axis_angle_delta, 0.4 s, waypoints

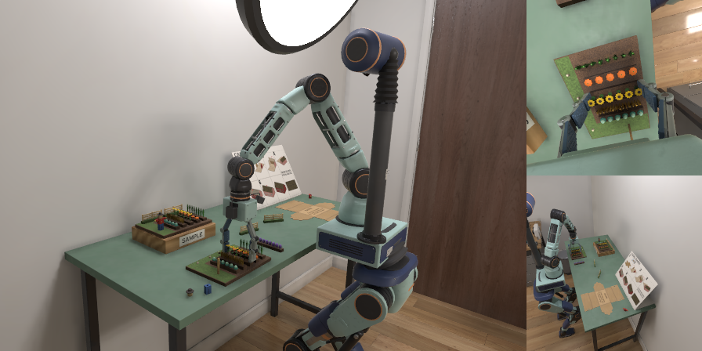R 268 368 42, 0 0 -100, -100 -4 0, 99. Base. Camera -480 1224 554, 59 -77 -22, -79 -62 3

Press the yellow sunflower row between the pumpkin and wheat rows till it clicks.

position: 0.0 0.0 -0.1; rotation: -0.27 -0.02 -0.96 0.6; gripper: 11.4
base: 0.0 0.0 0.0
